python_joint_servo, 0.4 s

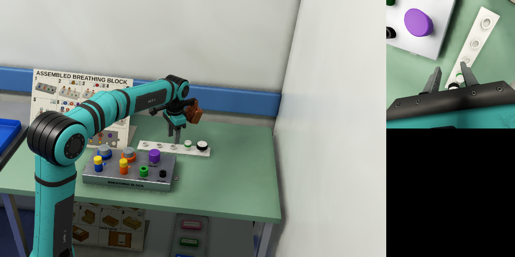R joints 41 7 98 0 76 30, 558 -436 904, 0 0 -100, 95 32 0, 45. Base. Camera -713 -251 1845, 80 -17 -57, -16 -98 5
arm.servo_j([0.721, 0.121, 1.704, 0.003, 1.318, 0.519])
arm.gripper.move(0.045)
base.move(0.000, 0.000, 0.000)

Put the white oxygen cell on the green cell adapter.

arm.servo_j([0.752, 0.252, 1.591, 0.002, 1.300, 0.551])
